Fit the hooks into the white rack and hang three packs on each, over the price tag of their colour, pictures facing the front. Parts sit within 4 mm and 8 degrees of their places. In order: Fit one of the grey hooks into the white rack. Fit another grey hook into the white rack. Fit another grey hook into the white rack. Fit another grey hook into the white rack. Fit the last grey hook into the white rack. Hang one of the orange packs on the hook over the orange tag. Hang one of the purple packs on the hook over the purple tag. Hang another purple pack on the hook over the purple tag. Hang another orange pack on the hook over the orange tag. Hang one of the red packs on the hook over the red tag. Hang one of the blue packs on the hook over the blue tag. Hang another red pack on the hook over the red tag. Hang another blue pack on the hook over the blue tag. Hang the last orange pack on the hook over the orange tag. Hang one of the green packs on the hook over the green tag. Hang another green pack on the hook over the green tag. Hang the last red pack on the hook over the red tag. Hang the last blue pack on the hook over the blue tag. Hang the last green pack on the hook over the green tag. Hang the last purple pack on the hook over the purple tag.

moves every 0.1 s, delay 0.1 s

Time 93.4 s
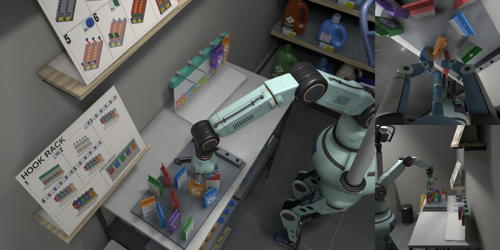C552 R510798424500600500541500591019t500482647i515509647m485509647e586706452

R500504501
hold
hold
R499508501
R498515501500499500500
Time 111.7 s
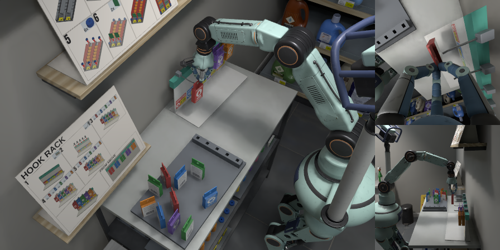C552 R511778531495600499505501600000t500493644i507505646m494501644e581693480

R497504502501498499500
R493507504501497498500
R492506505501497499500
R493503506
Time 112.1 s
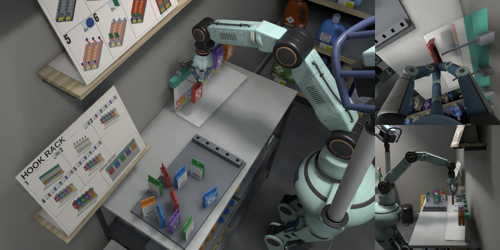C552 R509779532496600500502500600000t500493644i507505646m494501644e579696481

R492501506
R490501507
R487501510
R484502513
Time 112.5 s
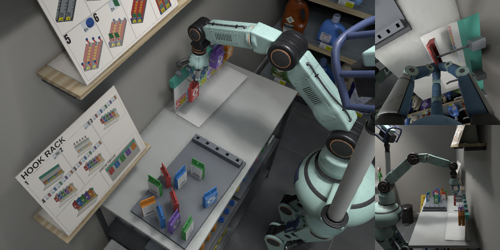C552 R505780535496600501501499600000t500493644i507505646m494501644e575701484

R480501515
R479500516
R484500514
R490501511
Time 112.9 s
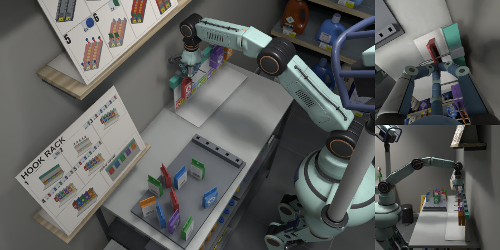C552 R497780542496600501501499600000t500493644i507505646m494501644e568715489

R495501506
hold
hold
hold
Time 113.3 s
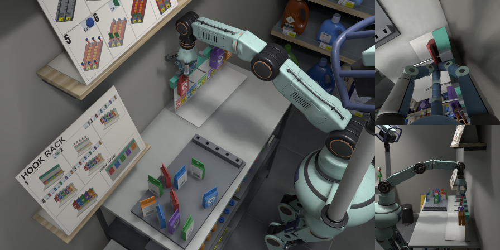C552 R495781544496600501501499600000t500493644i507505646m494501644e567718491

Rt500515491i479487485m520490486
Rt500501500i499500500m501500500
Rt500498500i502501500m498501500
Rt500498499i502501499m498501499
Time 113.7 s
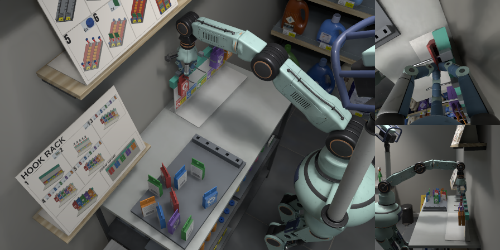C552 R495781544496600501501499600001t500492646i508506647m493501645e567718491

Rt500499499m499501499
hold
R500493500
R500481499501500501500
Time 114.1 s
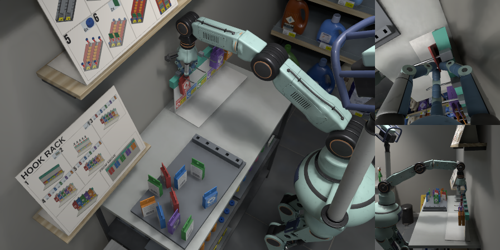C552 R495780544496600501501499600005t500490645i510507646m491502644e567718491

R499477489501498502500t500495501i504502500m495504501
R496483470501495501500t500494501i505502501m495505502
R492493453501492500500t500494501m495505502
R490502443500490500500
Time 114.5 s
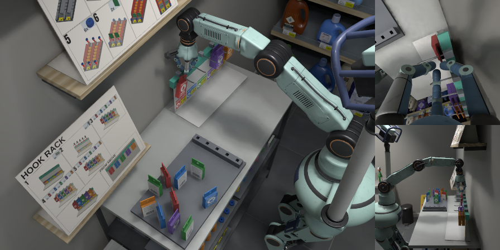C552 R494773536494600502496498600013t500485646i513508646m487506645e569707483

R490507439500488499500t500498501m498502501
R490508438500488499500
R490508438499489499500i501500500
R490508438499489499500
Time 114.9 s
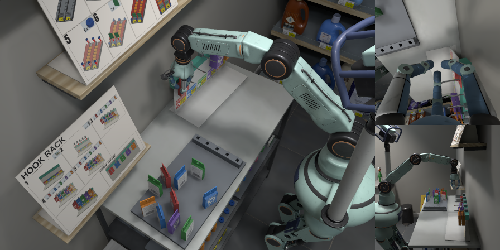C552 R489776509495600502479497598018t500483647i514509646m485508647e570698470

R490508438499489499500
R490508439499489499500
R490509438499489499500
R490508439500489500500
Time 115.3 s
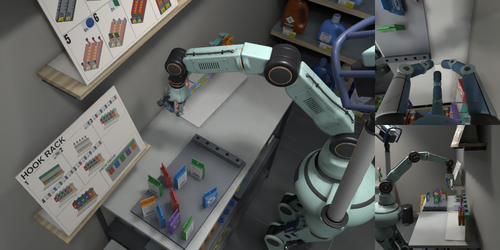C552 R485779482497600500463498593019t500483647i515509646m485508647e568696458

R490508439500488500500
R490508438499488499500
R489508438499489499500
R489509438500489499500
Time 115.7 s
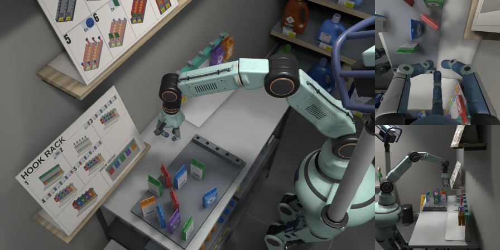C552 R480783455498600500447499585019t500483647i515509646m485508647e564698447

R490509439500489499500
R490509439499489499500
R490508439499489500500
R490509438500488500500
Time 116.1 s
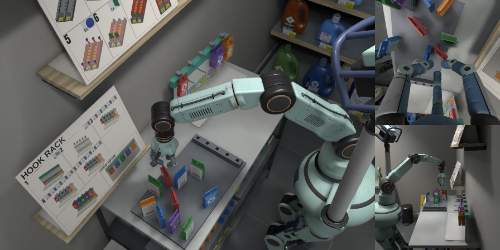C552 R475787428499600500434500575019t500483647i515509646m485508647e559704435

R490512441500489500500
R491517448500491500500
R494521464499494500500
R498523484499497500500
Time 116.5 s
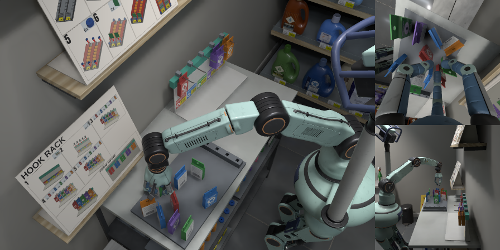C552 R471793404500600501423499564019t500483647i515509646m485508647e554715423

R499519497
hold
R500502501
hold
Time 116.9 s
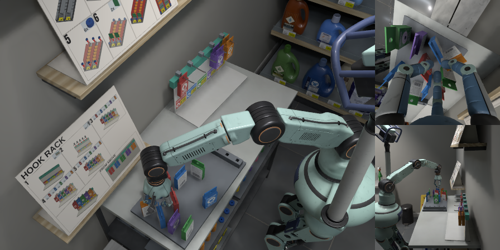C552 R471799402500600500422500563019t500483647i515509646m485508647e553717423

hold
R499507500500499500500
R499515501
R499517501
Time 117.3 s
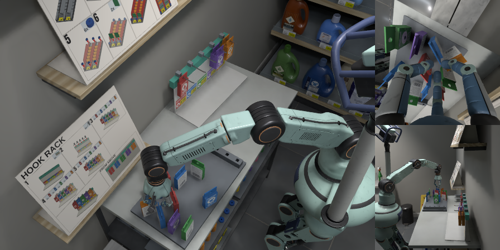C552 R471801402500600500422500562019t500483647i515509646m485508647e552718423

R500514500t500505500i496498500m504498500
R500509500
Rt500505500i496498500m505497500
Rt500505500i496497500m505497500
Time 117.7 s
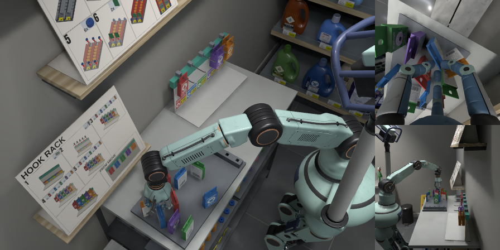C552 R470806402500600500422500562012t500487647i512507647m488507647e552720423

Rt500505500i496497500m505497500
Rt500505500i496497500m505497500
Ri500500499m501500500
Rt500512493i483491489m516492489
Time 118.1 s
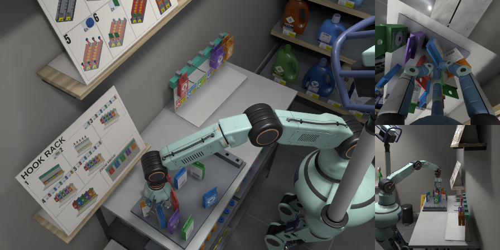C552 R470806402500600500422500562004t500491647i510506648m492504648e552719423

Rt500523483i469482474m529484474
Rt500530475i462477460m537479460
R500498500i464478463m535480463
R500487500i464478463
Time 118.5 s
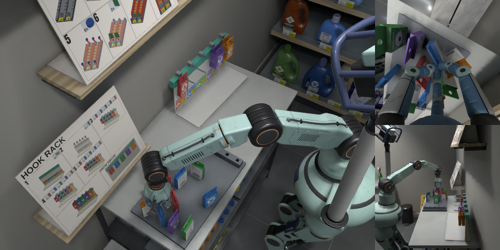C552 R470806402500600500422500562000t500495645i508505646m494502645e552719423

R500474500t500528478i464478464
R500459500
R501448501
R504442507500501500500
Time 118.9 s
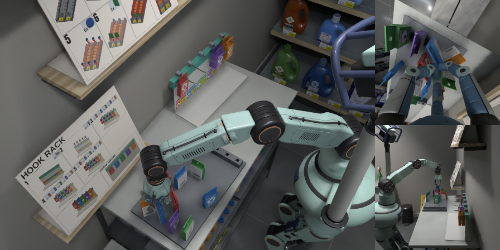C552 R470792402499600500422500562000t500495645i508505646m494502645e554714423

R507446517500503499500
R513460534500507499500
R519479549500510500500
R523492557499511500500
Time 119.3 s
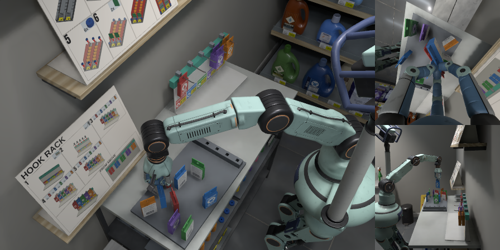C552 R475773413500600500426500568000t500495645i508506646m494502645e562701431

R524498558499511500500
R523501558500511500500
R523501558500511500500
R523501558500511500500
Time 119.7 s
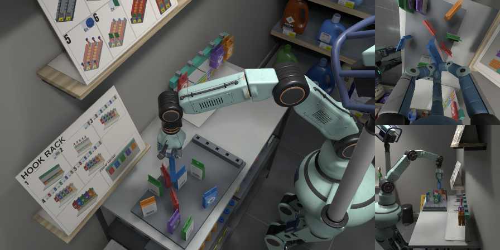C552 R485772438499600498439500579000t500495645i508506645m494502645e572689443

R524501559500511500500
R524501559500511500500
R523501558500511500500
R523501558501511500500
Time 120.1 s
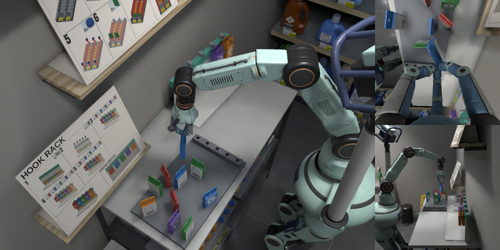C552 R496773464498600498453501588000t500495645i507506645m494502645e580684453

R523502558501511500500
R523501558500511500500
R523502558500511500500
R523501558500511500500
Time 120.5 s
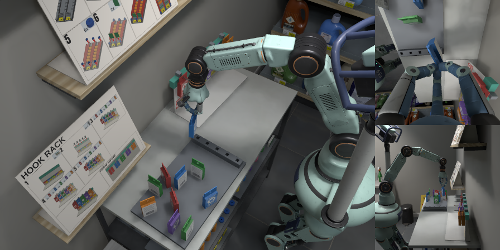C552 R506773489497600498468501595000t500495645i507506645m494502645e585682462

R523501558500511500500
R523501559501512500500
R523502559501512500500
R523502558501511500500
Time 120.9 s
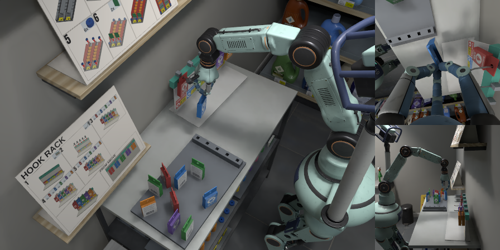C552 R517774515496600498485501599000t500495645i507506645m494502645e588684472

R522502557500511500500
R518503555500510500500
R512505549501508500500
R501507535501505500500
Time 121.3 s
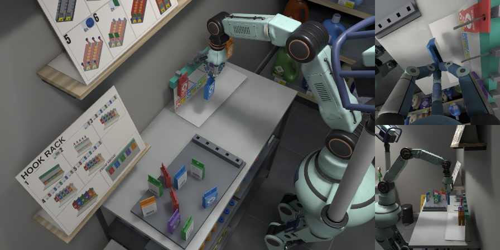C552 R526775539496600498501502600000t500495645i507506645m494502645e588690483

R492508521
R491506509
hold
hold
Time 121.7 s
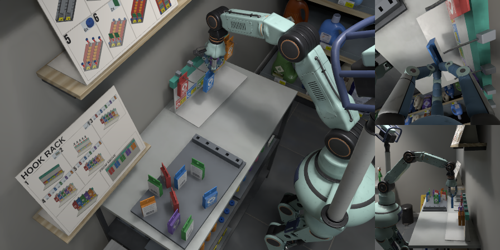C552 R523778547496600499504502600000t500495645i507506645m494502645e585695487

hold
R497503502501501499500
R493506504502501498500
R492505505
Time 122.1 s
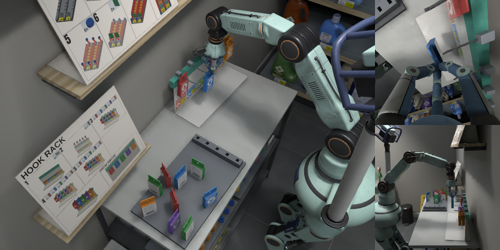C552 R523779548497600500505500600000t500495645i507506645m494502645e584696488

R492502506
R492501507
R490501508
R487502510
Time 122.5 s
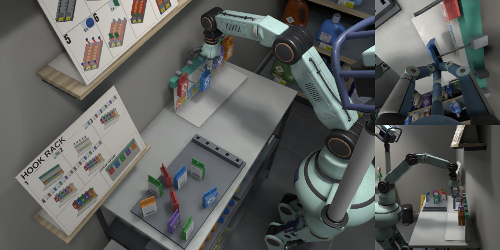C552 R519780550497600501505500600000t500495645i507506645m494502645e581701490

R484502512
R481501515
R480500516
R484501514
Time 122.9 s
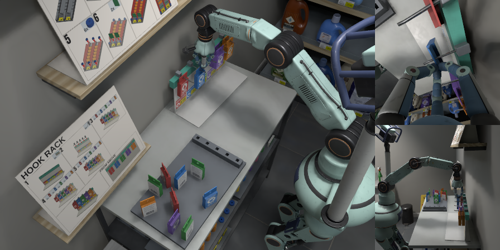C552 R512780556498600500505500600000t500495645i507506645m494502645e575714496

R490501511
R496501506
hold
hold
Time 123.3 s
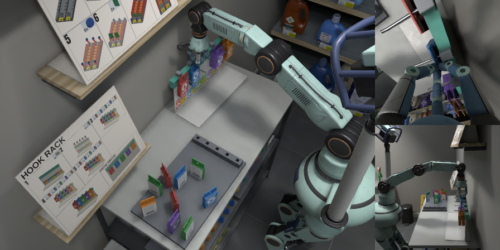C552 R508780560497600500505500600000t500495645i507506645m494502645e572721499

Rt500522484i471482475m529484475
Rt500508495i489493493m511494493
Rt500499500i501500500m499500500
Rt500497500i502502500m497502500
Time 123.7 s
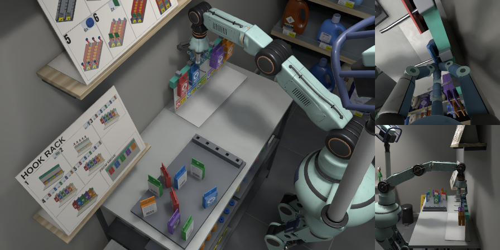C552 R508780560497600501505500600000t500494645i508506646m494502645e572721499

Rt500497500i502502500
hold
Rm499501500
hold
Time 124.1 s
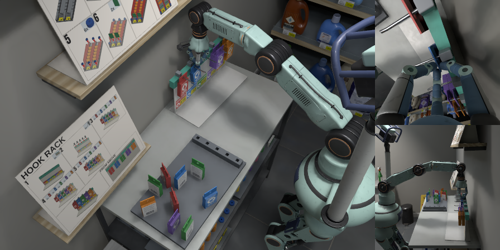C552 R508780560497600501505499600006t500490645i511508646m491504645e572721499

R500498500
R500488499501500501500t500498501i500499500m499501501
R499478496502500502500t500494501i504501500m495504501
R497478479502496502500t500493501
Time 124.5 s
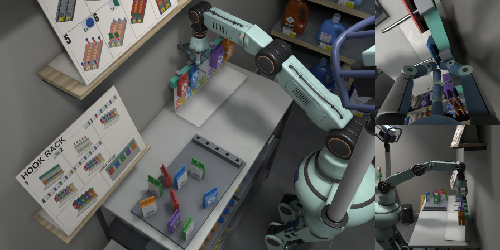C552 R508777560496600502505499600007t500489646i511508646m490505646e573718498

R494487460501492501500
R491497446501490501500
R490505439500489500500
R490508437499488499500
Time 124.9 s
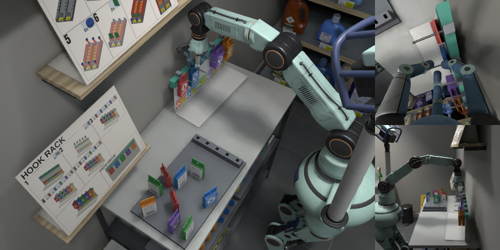C552 R505773542494600503493496600018t500483646i515509646m486508646e576700484

R489508438499488499500
R490508438499488499500
R490508437499488499500
R490509438499488499500
